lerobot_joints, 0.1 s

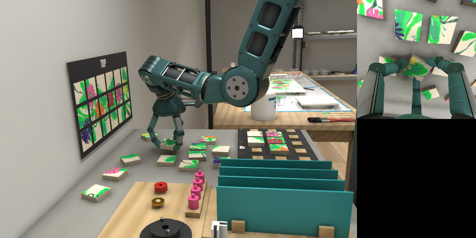R joints 23 15 88 -40 -97 -102, 417 -218 39, 1 0 -100, 32 95 0, 50, tips 0 -29 151, 30 17 152, -31 18 152. Torso joints 789. Base. Camera 208 659 366, 19 -94 -27, -98 -19 -5
{"j1.pos": 22.9, "j2.pos": 15.3, "j3.pos": 88.0, "j4.pos": -40.0, "j5.pos": -96.9, "j6.pos": -101.6, "grip.pos": 34, "thumb_x.pos": 0.0, "thumb_y.pos": -29.0, "thumb_z.pos": 150.6, "index_x.pos": 30.1, "index_y.pos": 17.4, "index_z.pos": 152.1, "middle_x.pos": -31.1, "middle_y.pos": 18.0, "middle_z.pos": 151.7, "t1.pos": 789.4, "forward.pos": 0.0, "left.pos": 0.0, "turn_left.pos": 0.0}

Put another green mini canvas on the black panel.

{"j1.pos": 27.3, "j2.pos": 14.9, "j3.pos": 92.9, "j4.pos": -41.2, "j5.pos": -102.5, "j6.pos": -102.6, "grip.pos": 24, "thumb_x.pos": 0.0, "thumb_y.pos": -23.0, "thumb_z.pos": 148.5, "index_x.pos": 13.8, "index_y.pos": 7.8, "index_z.pos": 146.5, "middle_x.pos": -15.6, "middle_y.pos": 9.1, "middle_z.pos": 146.3, "t1.pos": 789.4, "forward.pos": -0.2, "left.pos": 0.0, "turn_left.pos": 0.0}
